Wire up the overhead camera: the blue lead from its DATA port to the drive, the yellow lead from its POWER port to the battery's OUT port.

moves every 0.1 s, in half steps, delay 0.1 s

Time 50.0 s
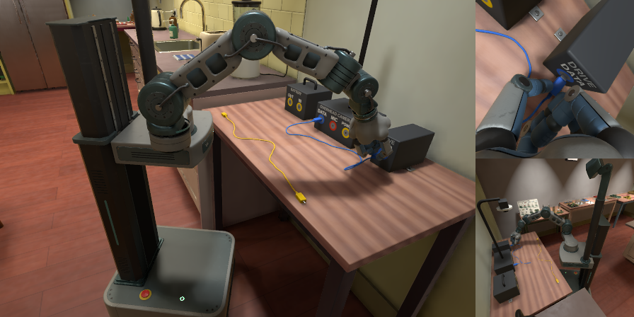C531 R603605439548585522542500409013t500483658i477500594m500514658r516500622e506520423

R504502501
R505504503
R505498503
R507494503
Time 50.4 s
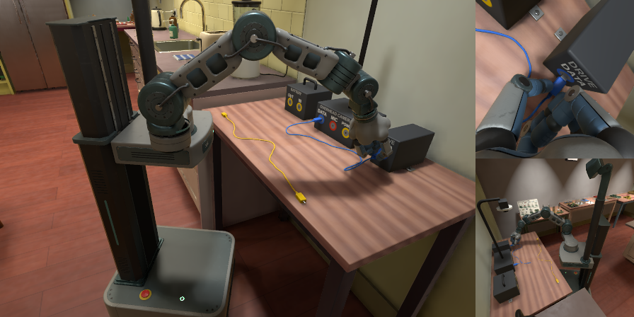C531 R603605439547585522542500409013t500483658i477500594m500514658r516500622e506521423

R507498503
R505504503
R505502503t500502500m500499500
R507496505t500503500
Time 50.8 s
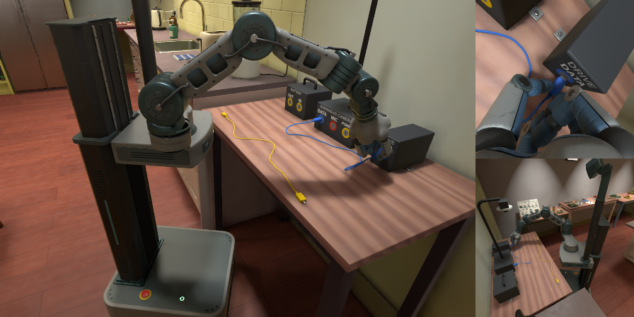C531 R603605439547585522542500409013t500483658i477500594m500515658r516500622e507521423

R507498503t500504500m500498499
R505504503t500506499m500496498e500510500
R507502503t500507497m500494497
R509496502t500507496m500492496
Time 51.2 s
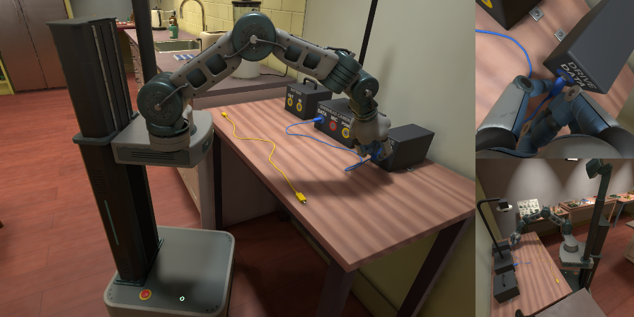C531 R603605439547585522542500409014t500484659i477500594m500516659r516500622e506521423

R507498505
R507504505
R507502505t500499500m500496499
R507496505t500498500m500493497
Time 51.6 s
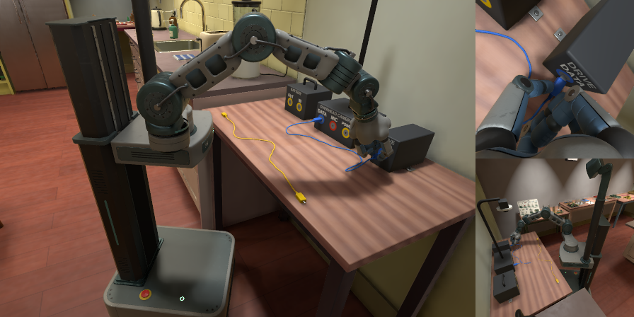C531 R603605439547585522542500409014t500484658i477500594m500517659r516500622e507522423

R507498505t500498500m500490496
R505504505t500500499m500489495
R505502503t500503499m500489496
R507494505t500507498
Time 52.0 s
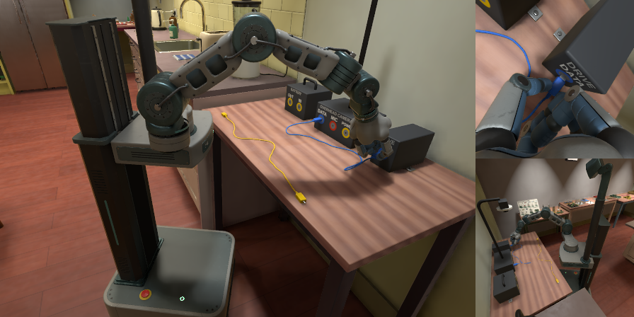C531 R603605439547585522542500409014t500481658i477500594m500513657r516500622e507522423

R505496505
R505500505
hold
R505502505
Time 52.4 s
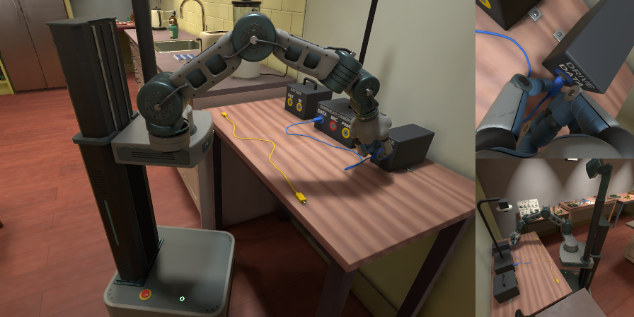C531 R603604439547585522542500409013t500482658i477500594m500513658r516500622e507521423

hold
hold
R505504505
R505506505
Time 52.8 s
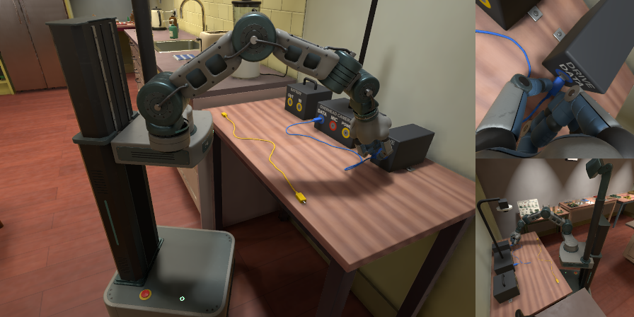C531 R603605439547585522542500409013t500482658i477500594m500513658r516500622e507521423

R507500505
R507494507
R507498507
R507504505
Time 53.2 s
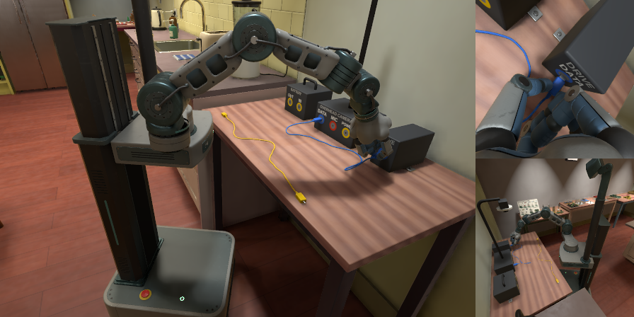C531 R603604439547585522542500409013t500482658i477500594m500513658r516500622e507521423

R507502505
R507496507
R507498507
R507504505
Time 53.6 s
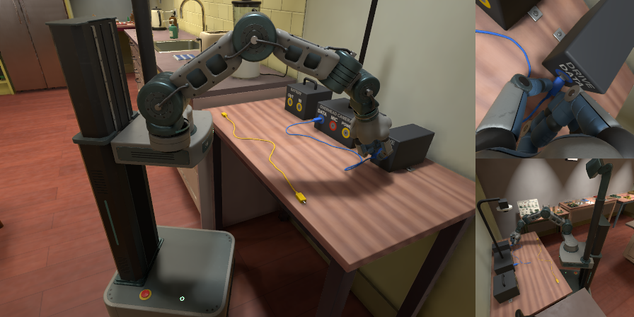C531 R603604439547585522542500409013t500482658i477500594m500513658r516500622e507521423

R507502507
R507496507
R507498507
R507506507
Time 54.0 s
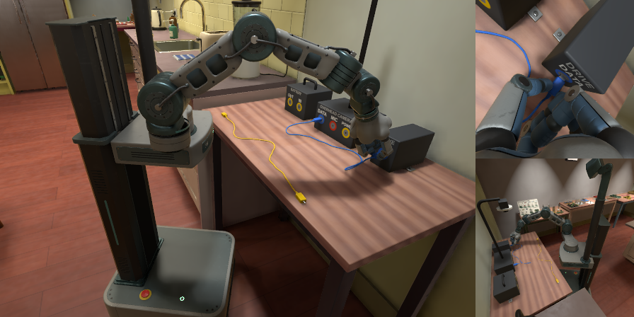C531 R603604439547585522542500409013t500482658i477500594m500513658r516500622e507521423

R507502507
R509496506
R507498507t500504498m500501498
R507506507t500506498m500502499
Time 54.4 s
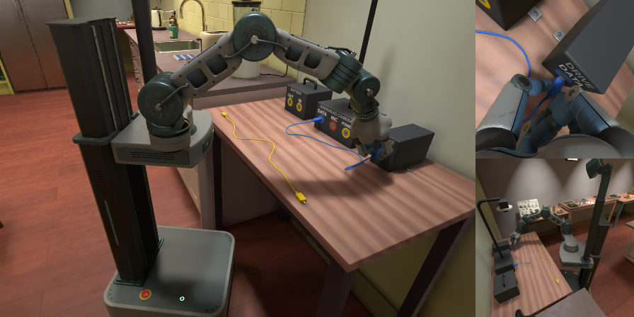C531 R604604439547585522542500409014t500482658i477500594m500514658r516500622e507521423

R507502507t500508497m500503498
R509494504t500508498m500498498
R507496505m500493497
R507502503t500502500m500488497
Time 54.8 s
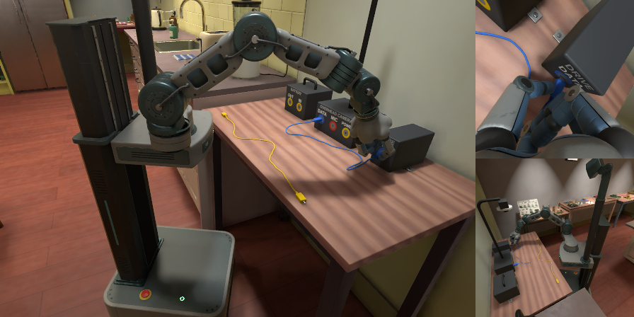C531 R604604440547585522542500409014t500488657i477500594m500520658r516500622e507521423

R507504503
hold
hold
hold
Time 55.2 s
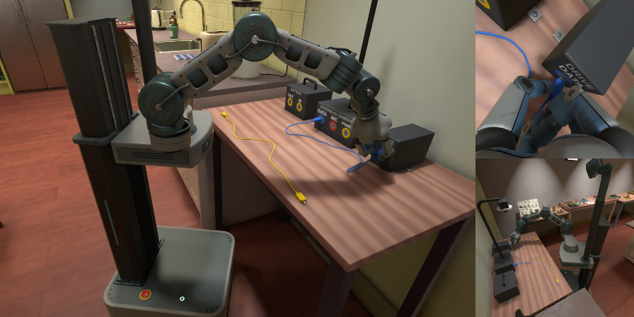C531 R604604439547585522542500409013t500486658i477500594m500518659r516500622e507521423

R507504505
hold
R507500505
R507494507
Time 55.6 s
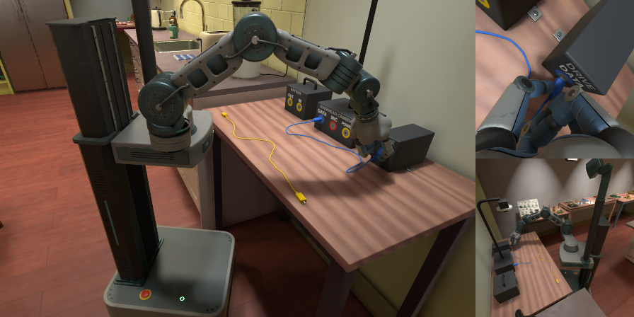C531 R604605439547585522542500409013t500486658i477500594m500518659r516500622e507521423

R507498507
R507506505
R507502505
R509496506
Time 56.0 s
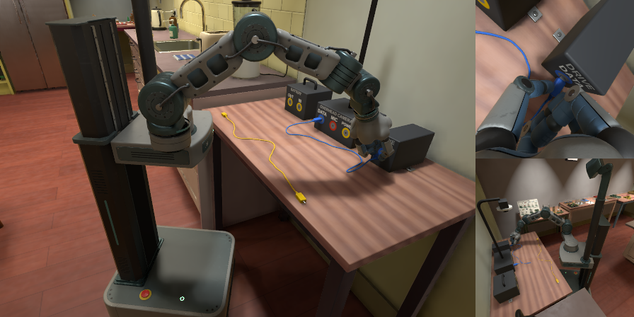C531 R604605439547585522542500409013t500486658i477500594m500518659r516500622e507521423

R507498507
R507506505
R507502505
R509496506
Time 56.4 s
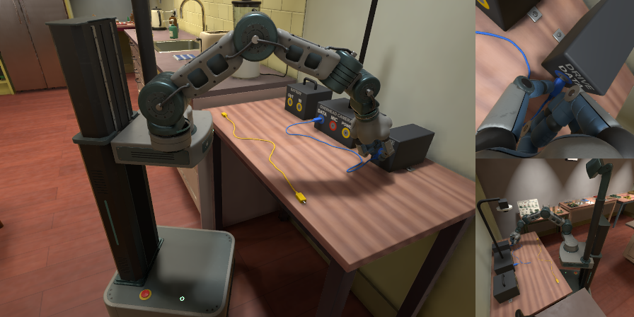C531 R604605439547585522542500409013t500486658i477500594m500518659r516500622e507521423

R507500507
R507506505
R507502507
R509496506
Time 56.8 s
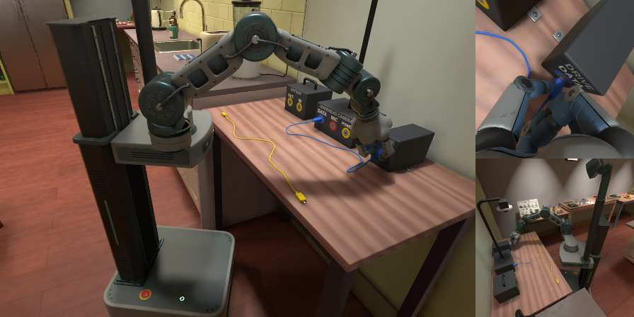C531 R604604439547585522542500409013t500486658i477500594m500518659r516500622e507521423

R507500507
R507506507
R507502507
R509496506
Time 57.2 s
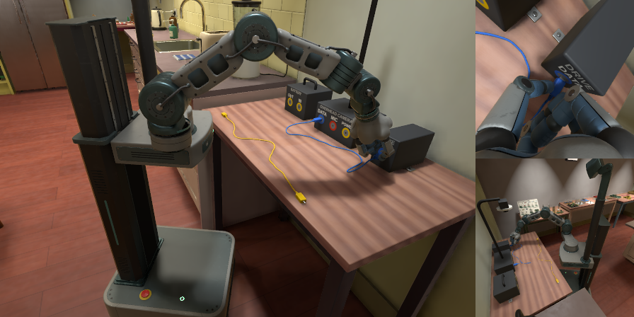C531 R604604440547585522542500409013t500486658i477500594m500518659r516500622e507521423

hold
R507500507
hold
R507502507
hold
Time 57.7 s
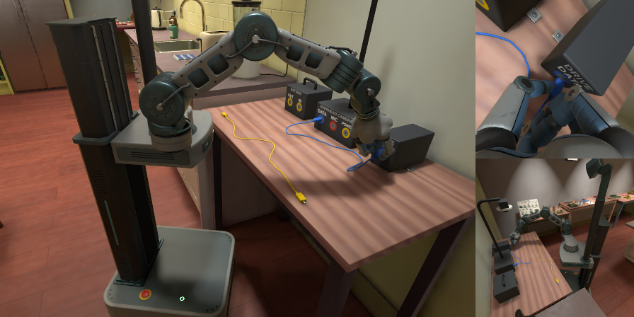C531 R604604440547585522542500409013t500486658i477500594m500518659r516500622e508521423

hold
R507506505
hold
R507500507
R507496507
R507500507
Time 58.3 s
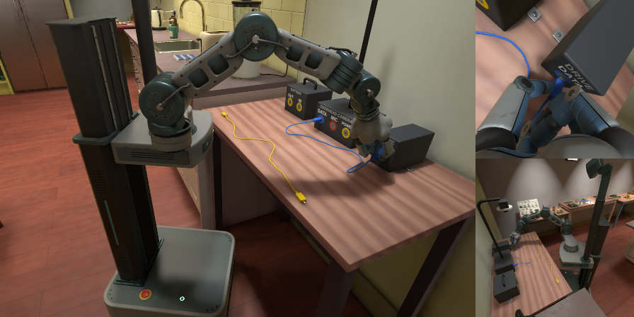C531 R604604440547585522542500409013t500486658i477500594m500518659r516500622e508521423

R507506507
R507502507
R509496506
hold
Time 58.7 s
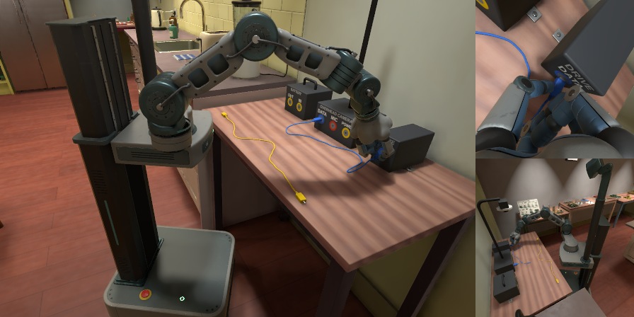C531 R604604440547585522542500409013t500486658i477500594m500518659r516500622e508521423

R507502507
hold
hold
hold
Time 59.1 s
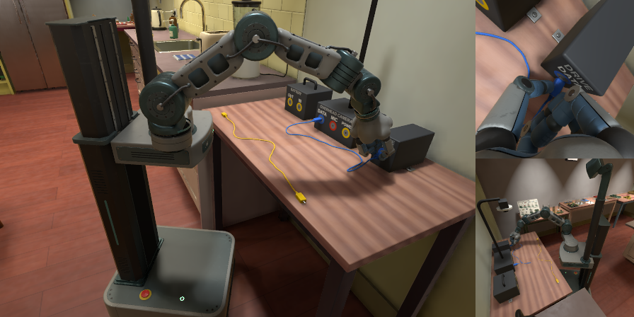C531 R604604440547585522542500409013t500486658i477500594m500518659r516500622e508521423

Rt500487499m500504500
Rt500489497m500506500
Rt500490497m500508501
Rt500497500m500502500
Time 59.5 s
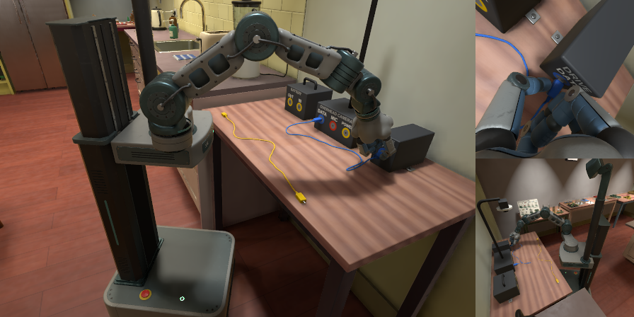C531 R605604441548585522543500410027t500476656i477500594m500521659r516500622e508521424

Rt500501502
Rt500503502m500498498
R500500498t500503501
Rm500500499
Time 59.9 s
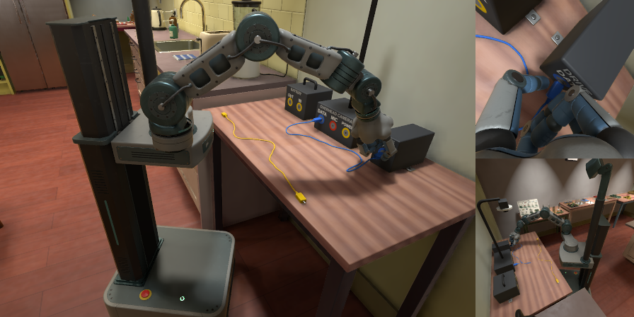C531 R605604441548585522542500409027t500476657i477500594m500522658r516500622e508521424

R500500500t500501500
Rt500501500
hold
hold
R491504496500500502500e495504497
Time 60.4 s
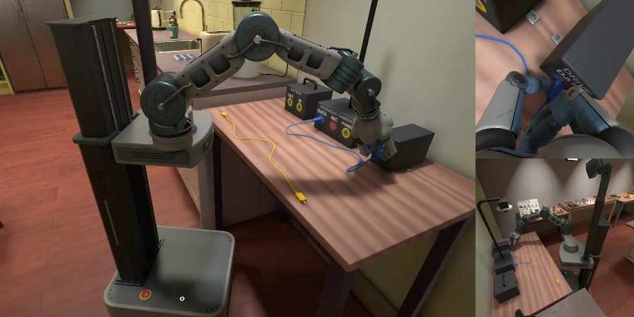C531 R605604440548585522542500409026t500478657i477500594m500522658r516500622e508521424

R482508491499502504500e485504497
R477510488e489498496
R480508490498500502500e489494496
hold
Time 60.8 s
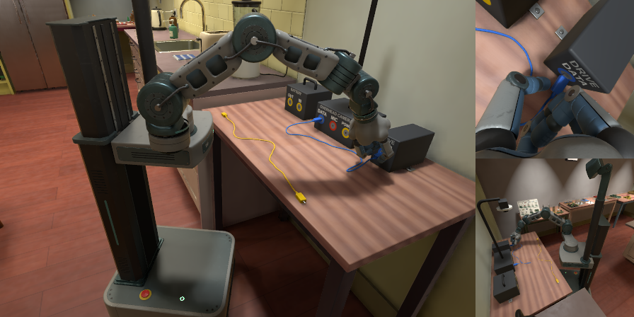C531 R602606438546586521541500409026t500478657i477500594m500522658r516500622e506521423

hold
R500500500
hold
Rt500511500m500492500
hold
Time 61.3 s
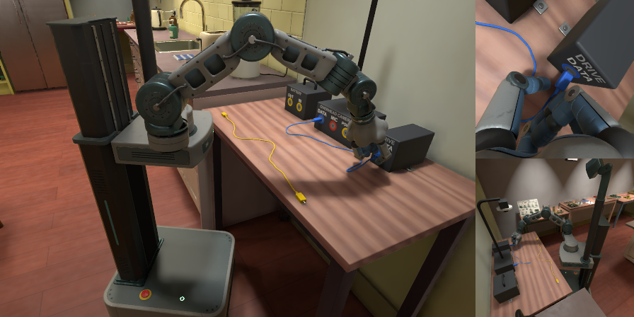C531 R601607438546587521542500409025t500478657i477500594m500522658r516500622e505521423

Rt500508500m500492500
Rm500493500
hold
Rm500493499
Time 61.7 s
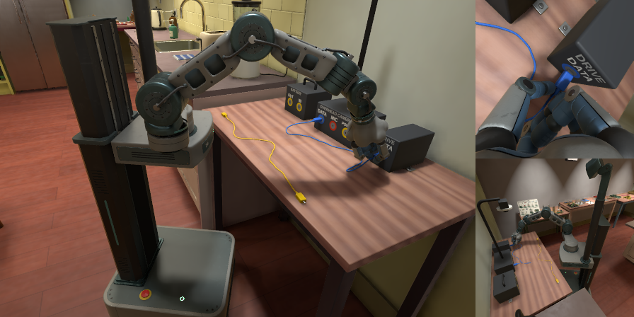C531 R601607438546587521542500409006t500488658i477500594m500513658r516500622e505521423

Rm500492498
Rm500491496
Rt500502499m500491495
Rt500504498m500493495
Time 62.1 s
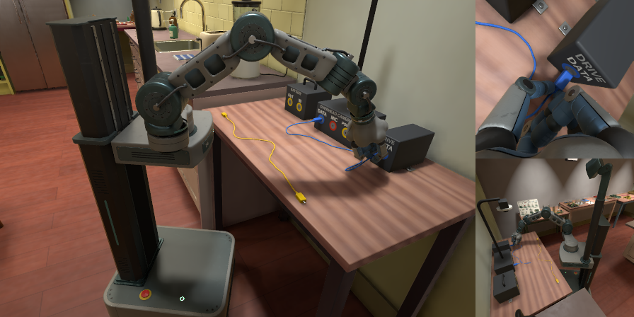C531 R601607438546587521542500409003t500487658i477500594m500509658r516500622e505521423

Rt500505497m500496496
R500500500t500506497m500498497
Rt500506497
hold
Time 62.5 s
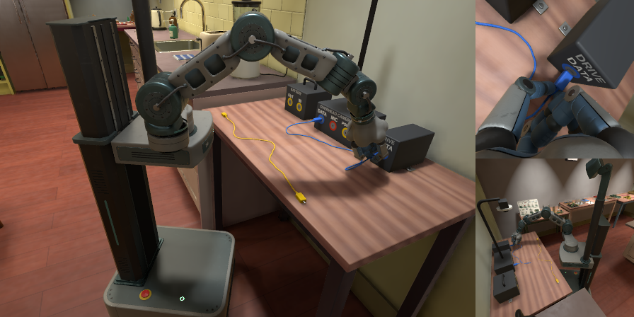C531 R601607438546587521542500409003t500489657i477500594m500511657r516500622e505521423

hold
R502500500
R504500501500502500500
R509498502
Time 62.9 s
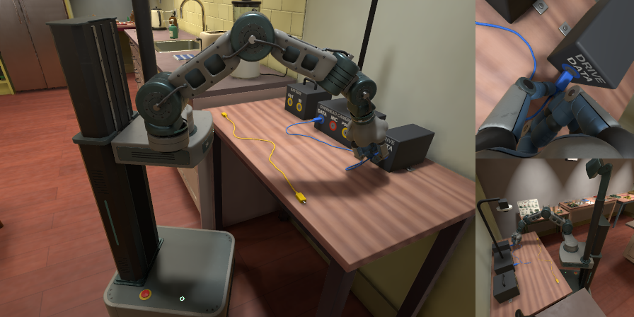C531 R601607438546587521542500409003t500490657i477500594m500511657r516500622e506521423

R511498506500500500500
R516498507t500497502m500497501
R518496511t500496503m500493500
R521496512t500495503m500492499
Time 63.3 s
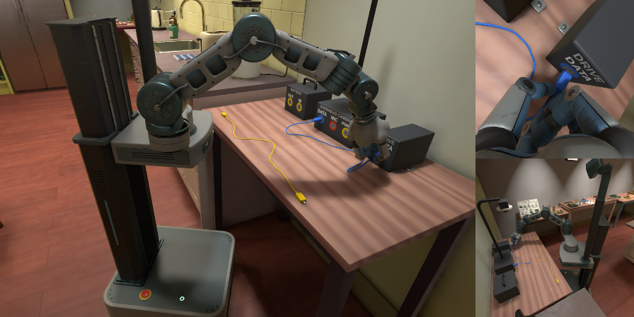C531 R601607437545587520541500409004t500489657i477500594m500511658r516500622e507522423

R524496516t500496503m500492498
R522494518t500498501m500493496
R522494518t500501500m500497497
hold
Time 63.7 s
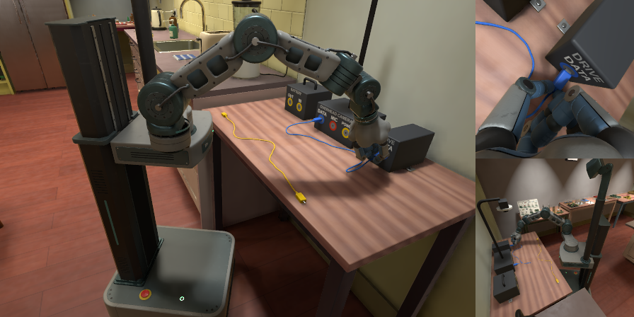C531 R602607437544588520541500409003t500486659i477500594m500508658r516500622e508522423

hold
R510498508
R501498506
R501498504
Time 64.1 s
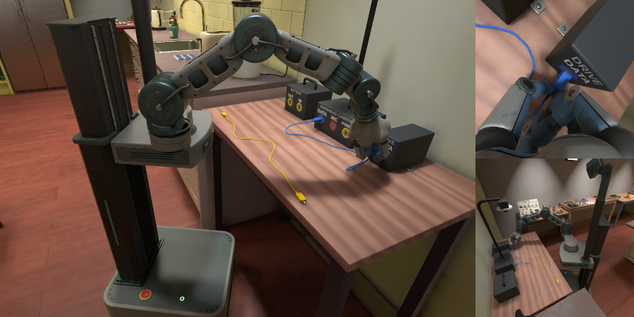C531 R602606438545587520541500409003t500487659i477500594m500509658r516500622e507521423

Rt500502498m500501499
R503500504t500503497
Rt500504496
R502498502m500499499
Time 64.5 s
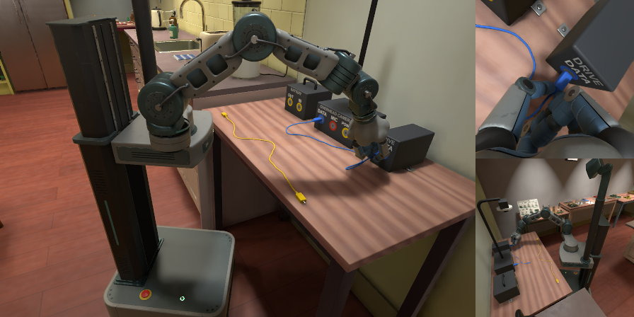C531 R602606439545587520541500409004t500488657i477500594m500511657r516500622e507521423

Rt500503498m500497499
Rt500489499m500508500
Rt500489498
Rt500489497
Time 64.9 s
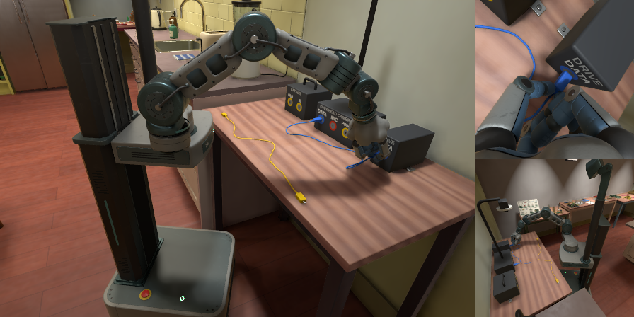C531 R602606439546587520541500409012t500483655i477500594m500514657r516500622e506521423

R500502502t500493501m500508499
Rt500497503m500507500
Rt500500503
Rt500501502m500502501
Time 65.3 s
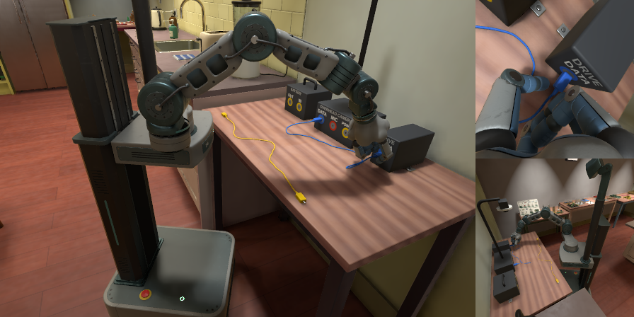C531 R602606439546587521541500409030t500475656i477500594m500523657r516500622e507521423

hold
hold
hold
R489490494
R475478489500502500500
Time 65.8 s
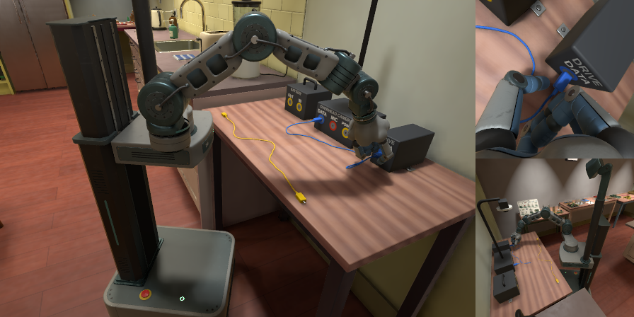C531 R602606439546587520541500409030t500476657i477500594m500524658r516500622e506521423

R449466478500514502500
R428464467500530502500
R413472460499550504500
R408484459499564504500e411456524
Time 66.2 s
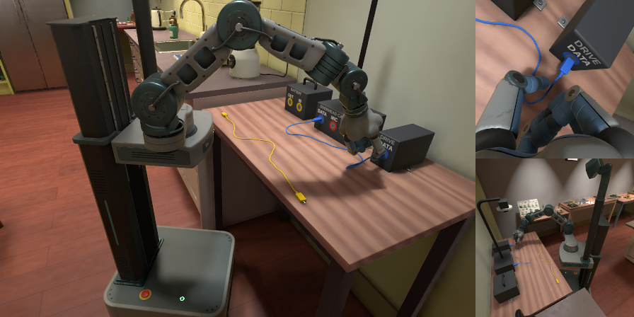C531 R590599433548587513526500404030t500476657i477500594m500524658r516500622e491511424

R411494461499570506500e426468527
R415500462499572506500
R421502463499574506500
R421504463501574506500
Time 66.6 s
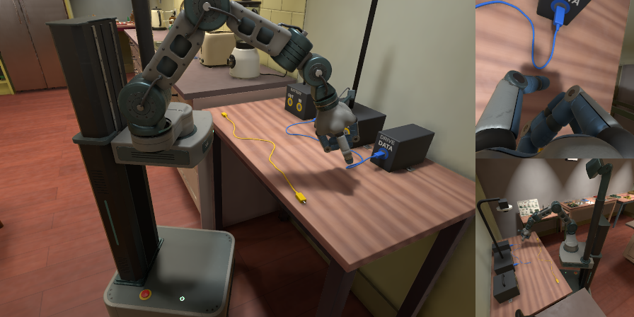C531 R571598424545588489476501403030t500476657i477500594m500524658r516500622e478505429

R421504461501574506500
R421504461501574506500
R423510462501572504500
R425516462500572502500
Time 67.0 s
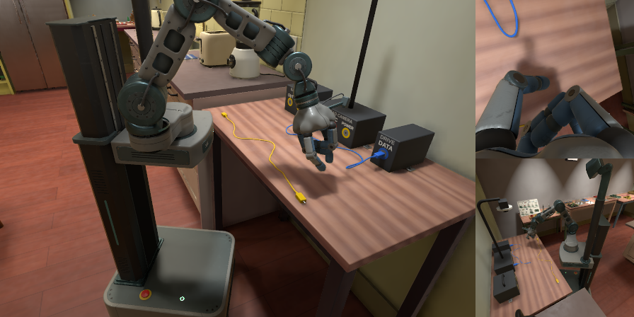C531 R553599415531590470429501429030t500476657i477500594m500524658r516500622e473503432

R435534460496564501500e509518513
R448550464491552498500
R471550475489530496500
R491540487489512498500
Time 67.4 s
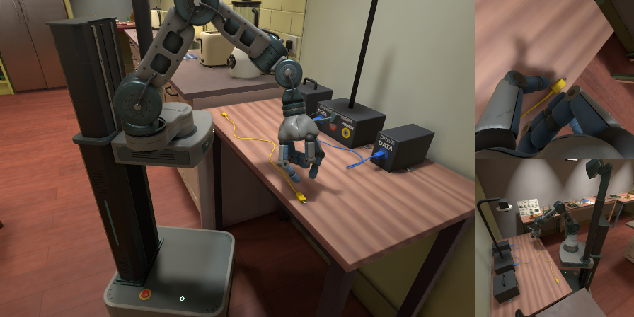C531 R540607407517588456406500465030t500476657i477500594m500524658r516500622e475506435

R501522496494502499500
hold
hold
R500500500500500500500
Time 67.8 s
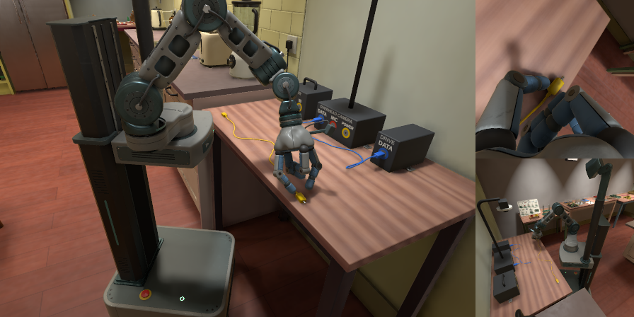C531 R540611406516587453406500467030t500476657i477500594m500524658r516500622e477508436

R498502498500504500500
R493506495500508500500
R495508495
R498510498
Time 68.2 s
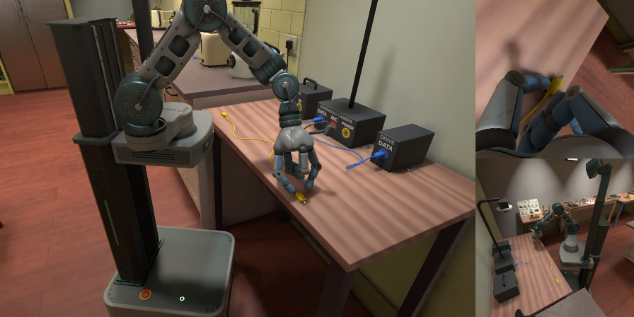C531 R539612405515587452404500470030t500476657i477500594m500524658r516500622e478509436

R498512500
R498512500
R500510500
R500508500
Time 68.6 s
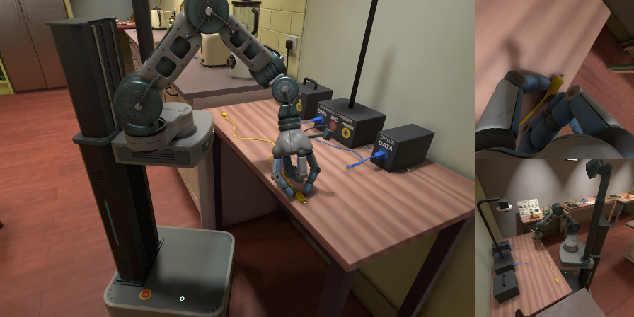C531 R539614405515587452404500471030t500476657i477500594m500524658r516500622e479509436

R500506500
R500506500
R500506500
R500508500
